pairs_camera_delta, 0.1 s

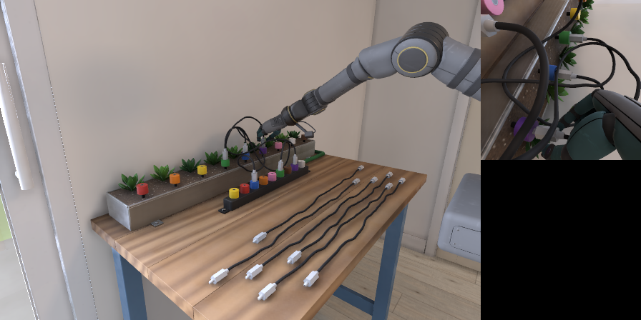R 82 -72 991, -23 45 87, -96 7 -28, 10, tips 12 24 104, 13 56 106, 6 38 58. Base. Camera 354, -1 -95 -30

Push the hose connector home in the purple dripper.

position x=-1 y=-9 z=-2 rotation rx=-0.3 ry=-0.3 rz=+0.9 thumb thumb_x=+0 thumb_y=+0 thumb_z=+0 index index_x=+0 index_y=+1 index_z=+0 middle middle_x=-1 middle_y=+0 middle_z=+1 | base forward=+0 left=+0 turn_left=+0.0
